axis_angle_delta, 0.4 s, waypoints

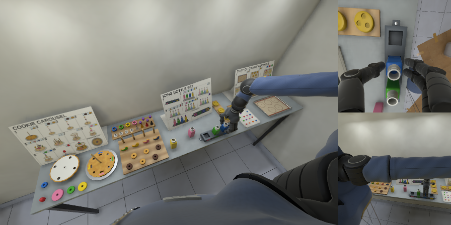R 549 -555 73, 0 1 -100, -99 -10 0, 48, tips 0 -36 176, 15 34 178, -15 34 178. Base. Head -15 50. Camera 138 -21 881, 61 -16 -77, -26 -97 0

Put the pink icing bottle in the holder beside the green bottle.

position: 0.1 0.9 4.3; gripper: 4.9; thumb: 0.0 0.0 0.0; index: 0.0 0.1 0.0; middle: 0.0 0.0 0.0
base: 0.0 0.0 0.0
head: 0.1 0.0
